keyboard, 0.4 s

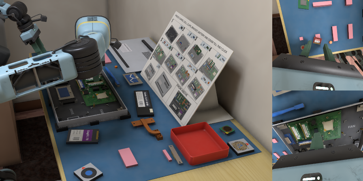R -146 662 1242, 0 100 1, 34 1 -94, 0. L -419 694 1541, 40 92 -1, -2 0 -100, 41. Base. Camera 734, 0 50 87, 100 -1 0

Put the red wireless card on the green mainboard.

L> d11 f23 x4
